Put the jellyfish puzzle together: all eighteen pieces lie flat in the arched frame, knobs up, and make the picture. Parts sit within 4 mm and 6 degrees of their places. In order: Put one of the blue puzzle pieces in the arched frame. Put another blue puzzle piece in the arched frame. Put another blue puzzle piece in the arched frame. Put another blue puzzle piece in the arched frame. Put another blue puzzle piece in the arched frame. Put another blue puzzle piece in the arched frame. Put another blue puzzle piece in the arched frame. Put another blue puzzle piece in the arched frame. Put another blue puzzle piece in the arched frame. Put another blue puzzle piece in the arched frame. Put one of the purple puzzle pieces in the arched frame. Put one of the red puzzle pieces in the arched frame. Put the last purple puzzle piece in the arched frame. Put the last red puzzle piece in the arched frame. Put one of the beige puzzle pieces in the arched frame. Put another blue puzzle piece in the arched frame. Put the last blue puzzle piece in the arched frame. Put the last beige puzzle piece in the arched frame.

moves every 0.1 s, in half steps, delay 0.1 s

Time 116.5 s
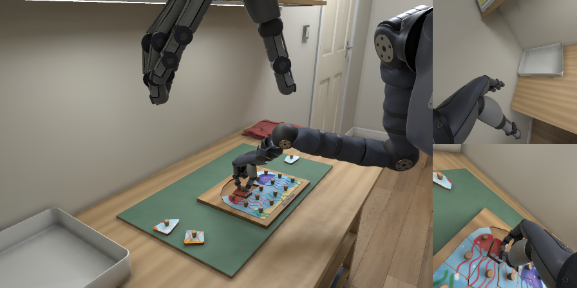C522 R521626470494600504417493556002t515534624i516557626m506544567r490541559l478540554e624590449 L503516324500600500599500511096t515512623i521394624m504394625r487393622l472396602e559495257

R503506497t500502500i500498500
R501504499t500499500i500501500
Rt500498500i500502500
Rt500497500i500503500
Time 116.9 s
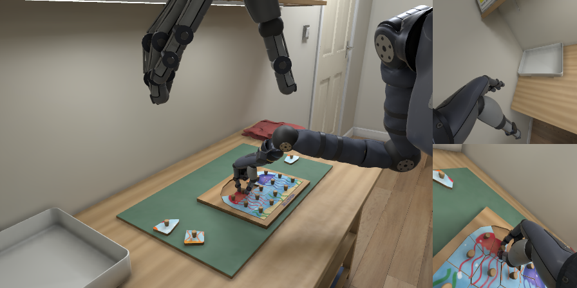C522 R521627469494600504417493556004t515533625i516558627m506544566r490541559l478540554e625590449 L503516324500600500599500511096t515512623i521394624m504394625r487393622l472396602e559494257

Rt500495500i499504500
Rt500494500i499506499m500500502r500500502l500500502
Rt500494500i499504499r500500503
Rt500495500m500500502r500500504
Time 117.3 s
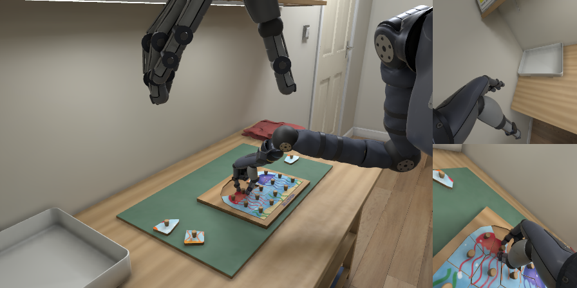C522 R521627469494600503417493556009t515529624i516563626m506544567r490541560l478540555e625590449 L503516324500600500599500511096t515512623i521394624m504394625r487393622l472396602e559495257

R500500500t500493500i500503500m500500502l500500502
R500488500t500493500m500500502r500500502e500496511
R499476499500498500500i500502500m500500502r500500502l500500502e498496514
R494466492500492500500t500501501m500500502e494496519
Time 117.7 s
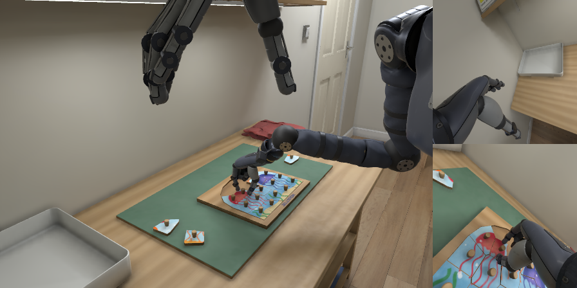C522 R521626469494600504417493556018t515522624i516566625m506544570r490541564l478540557e625589450 L503516324500600500599500511096t515512623i521394624m504394625r487393622l472396602e559494257

R486464479501482499500t500505501m500500502
R473474462501466499500t500506500m500500502r500499501l501499501
R459486444501452496500m500500502
R447494427501438496500m500500502
